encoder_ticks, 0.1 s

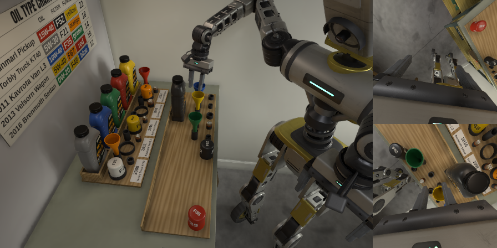R joints 65 124 -78 132 -81 63 -24, 230 -434 220, 18 10 -98, 52 -86 0, 34. L joints 107 59 -82 124 -69 104 -112, 333 217 354, 0 0 -100, 0 -100 0, 110. Torso joints 481. Base. Camera 690 278 812, -36 -62 -69, -86 50 0
2783,3456,1163,3550,1127,2765,1778,34,3269,2720,1115,3459,1259,3226,774,110,481,0,0,2048

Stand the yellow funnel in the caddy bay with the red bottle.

2776,3491,1076,3531,1109,2712,1689,34,3270,2719,1115,3457,1260,3227,774,110,481,0,0,2048
